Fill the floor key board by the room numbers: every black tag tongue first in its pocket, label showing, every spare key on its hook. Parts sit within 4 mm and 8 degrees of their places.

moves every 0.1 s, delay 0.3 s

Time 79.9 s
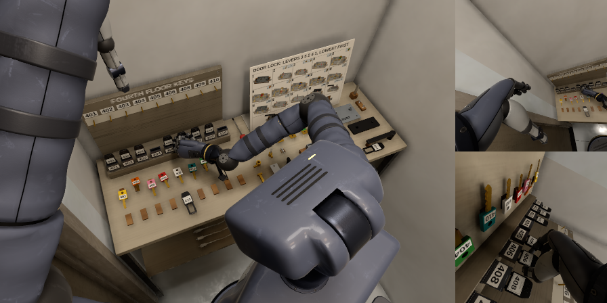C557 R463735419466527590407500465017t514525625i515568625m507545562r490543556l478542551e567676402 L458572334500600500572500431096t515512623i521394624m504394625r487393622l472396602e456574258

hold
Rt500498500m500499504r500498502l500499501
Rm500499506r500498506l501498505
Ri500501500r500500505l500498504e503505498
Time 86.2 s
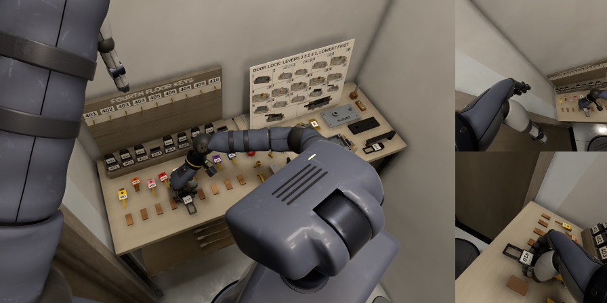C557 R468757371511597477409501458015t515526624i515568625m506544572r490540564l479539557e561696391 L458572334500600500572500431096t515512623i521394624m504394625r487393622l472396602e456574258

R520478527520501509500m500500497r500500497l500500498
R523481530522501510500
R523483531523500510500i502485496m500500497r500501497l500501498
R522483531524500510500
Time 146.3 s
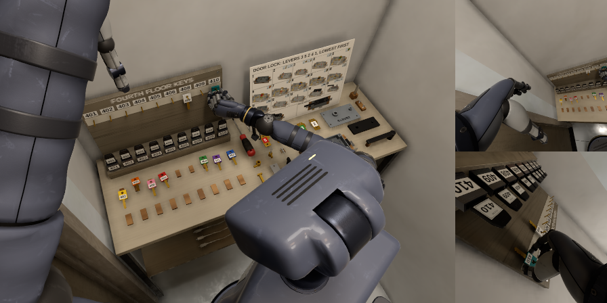C557 R494707448465495593407499464015t515527624i515568625m507545565r490542557l478542552e602706371 L458572334500600500572500431096t515512623i521394624m504394625r487393622l472396602e456574258

Rm500499505r500498503l501498503
Rt500498500i500501500m500500506r500497504l500499503
Rm499500506r500499503l501497504
Rm499500505r500500502
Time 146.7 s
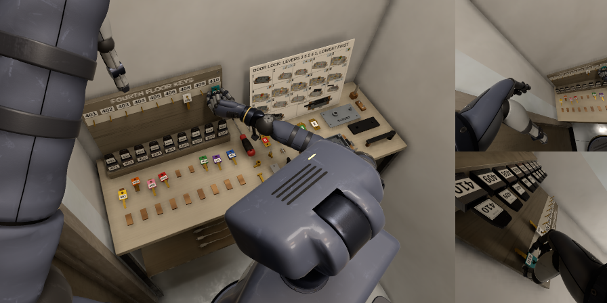C557 R494707448465495593407499465020t515523624i515572625m507544566r490542558l478541553e602706371 L458572334500600500572500431096t515512623i521394624m504394625r487393622l472396602e456574258

Rm500500502r500500502l501499503
Rm500500502r500499503
Rr500500502
R501500499r500500502l500501501
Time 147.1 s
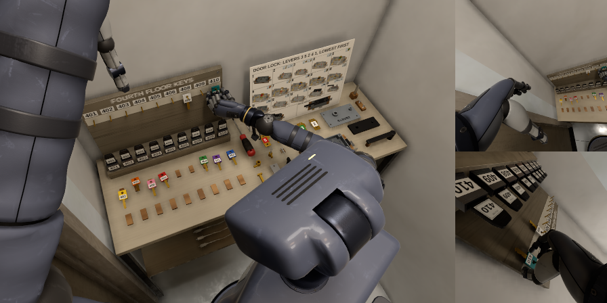C557 R494707448465495593407499465022t514521624i515573625m506544573r490540562l479538557e602706371 L458572334500600500572500431096t515512623i521394624m504394625r487393622l472396602e456574258

R501499498500499499500
Rr500500502l500500501
R500499500501500499500r500500501
hold
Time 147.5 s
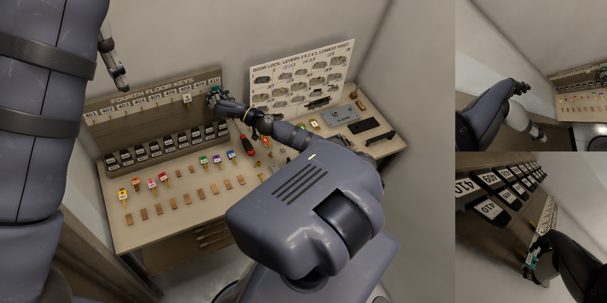C557 R494707447464495593407499464022t514521624i515573625m506544574r490540565l479539559e603705371 L458572334500600500572500431096t515512623i521394624m504394625r487393622l472396602e456574258

hold
hold
R500500500t501504500i500496500
hold
Ri500495500
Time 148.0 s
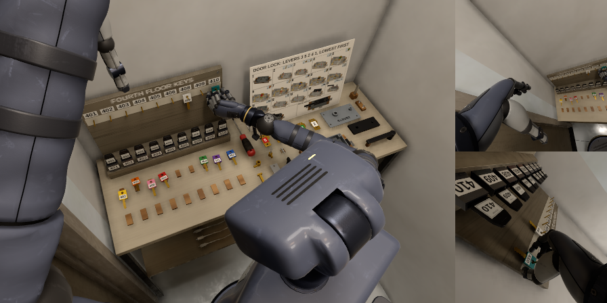C557 R494707447464495593407500464022t514521624i515573625m506544574r490540566l479539560e603705372 L458572334500600500572500431096t515512623i521394624m504394625r487393622l472396602e456574258

Rt500503500i500495500
Rt500503500
Ri500495500
Rt499500500i500498500
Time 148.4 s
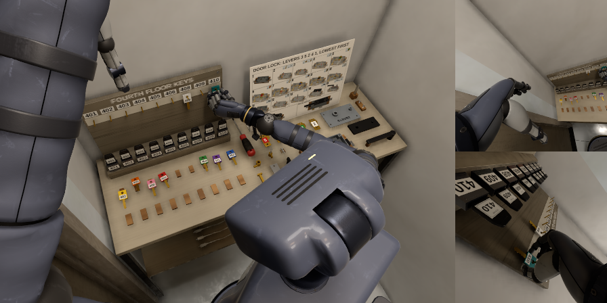C557 R494707447464495593407500464015t515525624i515568625m506544574r490540566l479539560e603705372 L458572334500600500572500431096t515512623i521394624m504394625r487393622l472396602e456574258

Rt500504499i501494498m500500498r500500498l500500498
Rt501506499i501493498m500500497r500500497l501500497
Rt501508498i501493498m500500497
Rm500500497r500500497l501501497
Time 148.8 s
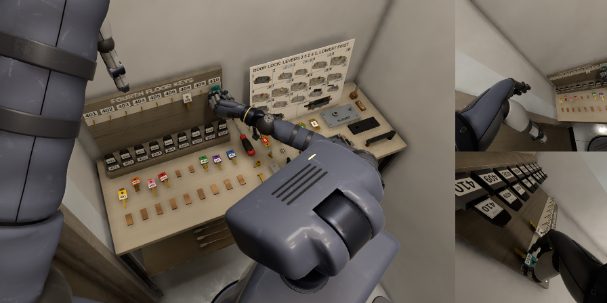C557 R494707447464495593407500464014t515526624i515566625m506544574r490540566l479539560e603705372 L458572334500600500572500431096t515512623i521394624m504394625r487393622l472396602e456574258

Rm500500497r500500497
Rm500500497l500500498
Rm500500497r500500497l500500498
hold
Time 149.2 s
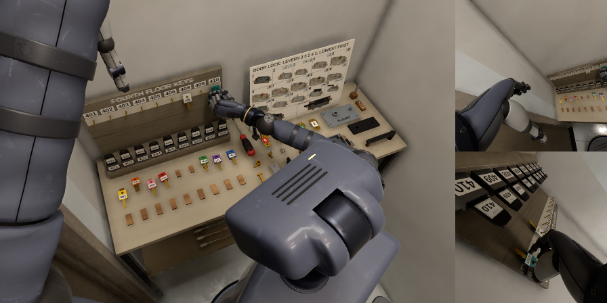C557 R494707447464495593407500464013t515527624i516565625m506544570r490540562l479540556e603705372 L458572334500600500572500431096t515512623i521394624m504394625r487393622l472396602e456574258

R500499500499500501500t501507499m500500497r500501498l500501498
R499499499499500503500
R499499499499500503500
R499500501m500501499r499501499l500501499
hold
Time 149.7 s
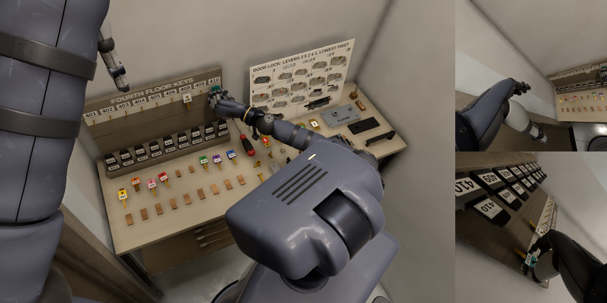C557 R494707447464495593407498464013t515526624i516565625m506544566r490540559l479540553e603706371 L458572334500600500572500431096t515512623i521394624m504394625r487393622l472396602e456574258

R500502501
R500502500
hold
hold
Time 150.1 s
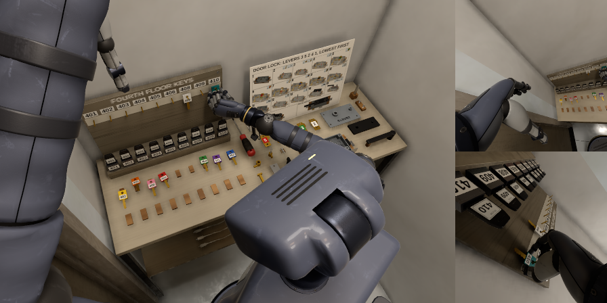C557 R494707448464495593407497464014t515526624i516565625m506545565r490541558l478541552e602707370 L458572334500600500572500431096t515512623i521394624m504394625r487393622l472396602e456574258

hold
R500499499
R500498498
R500499499
R499500501
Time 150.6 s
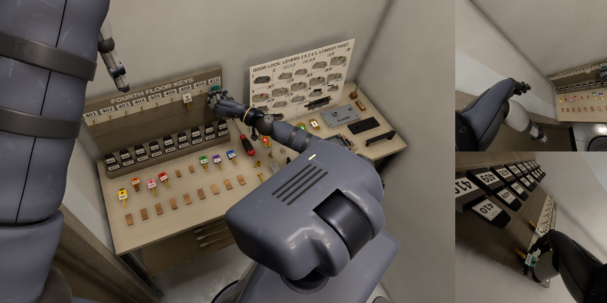C557 R494707448464495593407497464014t515526624i515565625m506545564r490541558l478541552e602707370 L458572334500600500572500431096t515512623i521394624m504394625r487393622l472396602e456574258

R499501502
hold
R500501500
hold
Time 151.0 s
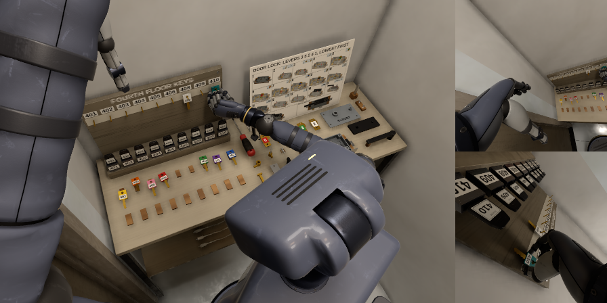C557 R494707448464495593407497464014t515526624i516565625m506545564r490541558l478541552e602707370 L458572334500600500572500431096t515512623i521394624m504394625r487393622l472396602e456574258

hold
R501499499
R501498498
hold
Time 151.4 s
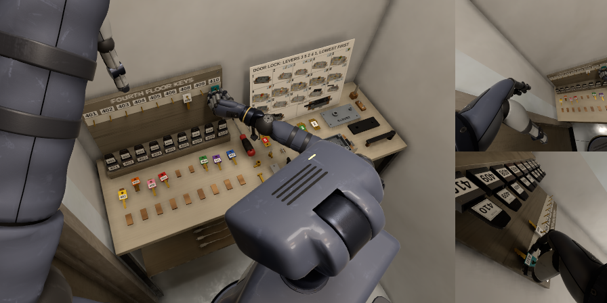C557 R494707448464495593407497464014t515526624i515565625m506545564r490541558l478541552e601707370 L458572334500600500572500431096t515512623i521394624m504394625r487393622l472396602e456574258

R500500501
hold
R499501501
hold
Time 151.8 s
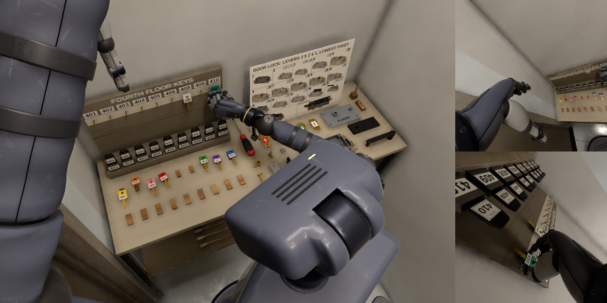C557 R494707447464495593407497464014t515526624i516565625m506545564r490541558l478541552e602707370 L458572334500600500572500431096t515512623i521394624m504394625r487393622l472396602e456574258

hold
hold
Rt500504499i500497499
Rt501500500i500499500
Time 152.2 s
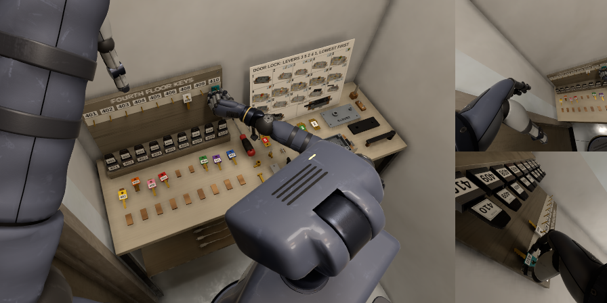C557 R494707448464495593407497464014t515526624i515565625m506545564r490541558l478541552e601707370 L458572334500600500572500431096t515512623i521394624m504394625r487393622l472396602e456574258

Rt500498500i500501500
Rt500497500i500503500
Rt500496500i500504500
Rt500496500i500504500
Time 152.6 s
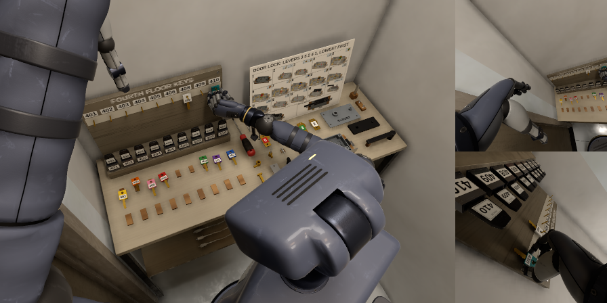C557 R494707448464495593407497464015t515525624i515566625m506545565r490541558l478541552e601707370 L458572334500600500572500431096t515512623i521394624m504394625r487393622l472396602e456574258

Ri500504500m500499504r500499504l501498502
Rm500500506l501498503
Rm500500506l501498503
Ri500501500m500500505r500500502l500500505
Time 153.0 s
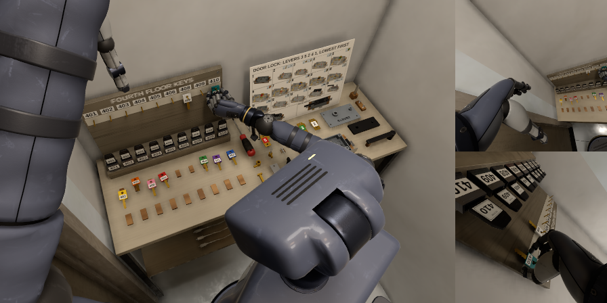C557 R494707448464495593407497464022t515521624i515571625m506545565r490541558l478541553e601707370 L458572334500600500572500431096t515512623i521394624m504394625r487393622l472396602e456574258

Rm500499504r500500502l500500504
Rr500500502
Rr500500502
Rr500500502l500500501
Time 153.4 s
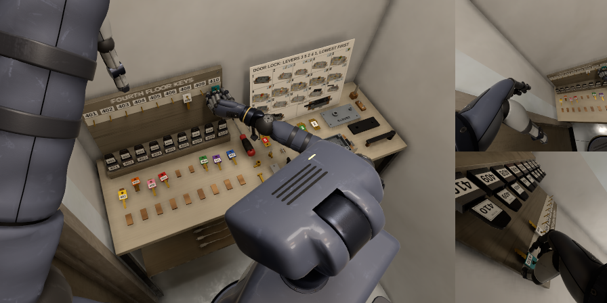C557 R494707448464495593407497464023t515520624i515573625m506544573r490540563l479539558e601707370 L458572334500600500572500431096t515512623i521394624m504394625r487393622l472396602e456574258

Rr500500502
R502500494
R506499485
R511499476497500499500
R514502469491499496500
R516507465485499494500
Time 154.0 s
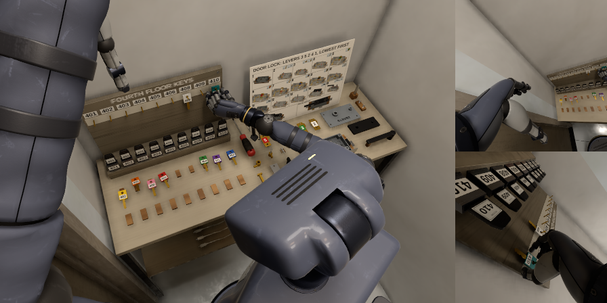C557 R494707446464495593407497464023t515520624i515573625m506543574r490540566l478539560e604707369 L458572334500600500572500431096t515512623i521394624m504394625r487393622l472396602e456574258

R517511465480499492500
R515515468477499490500
R512518475477500489500
R510521483477500489500
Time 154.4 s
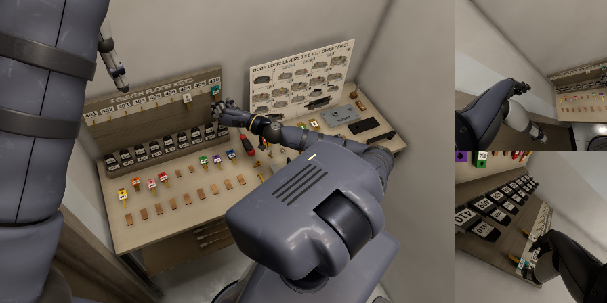C557 R500710432463512592407497463023t515520624i515573625m506543574r490540566l478539560e617689375 L458572334500600500572500431096t515512623i521394624m504394625r487393622l472396602e456574258

R508523490477499489500
R507524494477499490500
R506525496477500490500
R505524496477500490500
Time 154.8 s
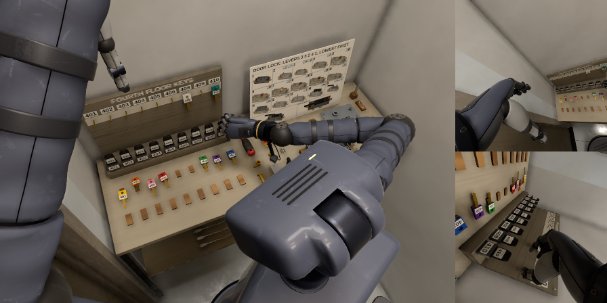C557 R505719422467548581407498464023t515520624i515573625m506543574r490540566l478539560e618669385 L458572334500600500572500431096t515512623i521394624m504394625r487393622l472396602e456574258

R505523496478500491500
R505524495479499491500
R504525495478499491500
R504525495477499491500
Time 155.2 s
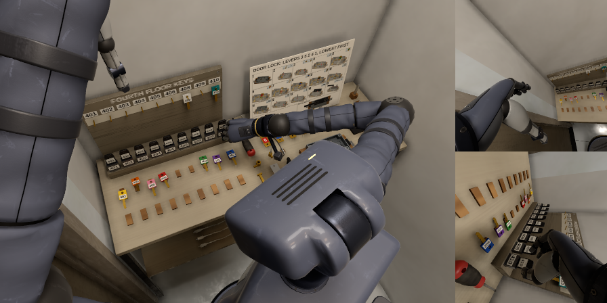C557 R508731420476576561407500464023t515520624i515573625m506543574r490540566l478539560e614664390 L458572334500600500572500431096t515512623i521394624m504394625r487393622l472396602e456574258

R504524495478499491500
R503521496481500492500
R502515497487500494500
R501509498492500497500
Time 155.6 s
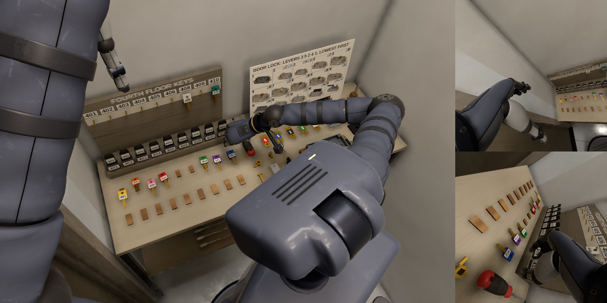C557 R511742417487593533407500462023t515520624i515573625m506543574r490540566l478539560e609668393 L458572334500600500572500431096t515512623i521394624m504394625r487393622l472396602e456574258

hold
hold
hold
hold
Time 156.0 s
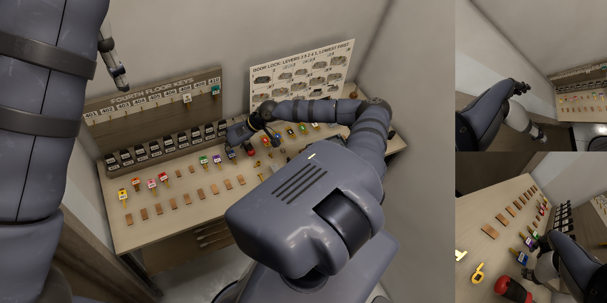C557 R512748415493598516407500462023t515520624i515573625m506543574r490540566l478539560e605672393 L458572334500600500572500431096t515512623i521394624m504394625r487393622l472396602e456574258

hold
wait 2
R494510500500499499500
R489521500
R491523500e486513502
